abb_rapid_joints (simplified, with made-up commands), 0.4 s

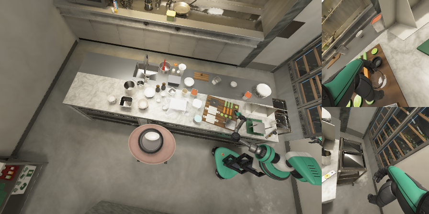R joints 80 78 -60 115 65 -89 56, 461 -361 355, -1 0 -100, 92 -39 -1, 43, tips 15 18 124, 24 76 125, 6 76 125, -10 41 66, -21 39 60. L joints 22 63 -34 92 41 -52 40, 510 419 64, 0 1 -100, -97 -25 0, 60, tips 15 -10 124, 24 -85 126, 6 -84 126, -10 -41 66, -21 -39 60. Torso joints 449. Base. Camera -588 1243 1925, 35 12 -93, 45 -89 5
T_ROB_R: MoveAbsJ [79.8,78.1,-60.4,115.5,65.2,-88.9,55.8], v10, fine, tool0;
T_ROB_R: g_MoveTo 42.8;
T_ROB_R: Set_thumb [15.2,17.9,124.4];
T_ROB_R: Set_index [24.0,75.5,124.9];
T_ROB_R: Set_middle [6.2,75.7,125.2];
T_ROB_R: Set_ring [-10.1,40.6,65.7];
T_ROB_R: Set_little [-21.1,38.8,59.5];
T_ROB_L: MoveAbsJ [22.4,62.9,-34.3,91.9,41.0,-52.1,40.5], v10, fine, tool0;
T_ROB_L: g_MoveTo 59.9;
T_ROB_L: Set_thumb [14.7,-9.7,124.5];
T_ROB_L: Set_index [23.7,-85.3,125.6];
T_ROB_L: Set_middle [6.3,-83.8,125.6];
T_ROB_L: Set_ring [-9.5,-40.6,66.3];
T_ROB_L: Set_little [-21.5,-39.3,59.8];
Set_torso [448.7];
Set_base [0.0,0.0,0.0];

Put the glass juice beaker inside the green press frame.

T_ROB_R: g_MoveTo 43.0;
T_ROB_R: Set_thumb [15.3,17.7,124.9];
T_ROB_R: Set_index [24.0,75.4,124.9];
T_ROB_R: Set_middle [6.2,75.9,125.2];
T_ROB_R: Set_ring [-10.2,40.3,65.2];
T_ROB_R: Set_little [-20.8,38.7,59.6];
T_ROB_L: g_MoveTo 46.1;
T_ROB_L: Set_thumb [14.7,-16.2,124.5];
T_ROB_L: Set_index [23.6,-77.5,125.6];
T_ROB_L: Set_middle [6.3,-74.5,125.7];
T_ROB_L: Set_ring [-9.5,-40.6,66.4];
T_ROB_L: Set_little [-21.0,-39.3,59.6];
Set_base [0.0,-0.1,0.0];
